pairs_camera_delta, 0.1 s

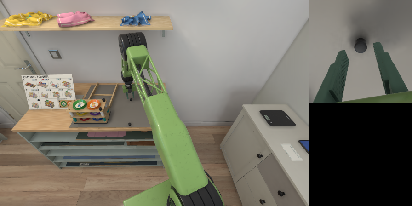R -221 -49 1314, 0 72 70, 96 -19 20, 42. Base. Camera 921, 0 -72 -69

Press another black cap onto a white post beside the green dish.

position x=+0 y=+0 z=+0 rotation rx=+0.1 ry=+0.1 rz=+0.1 | base forward=+0 left=+0 turn_left=+0.0
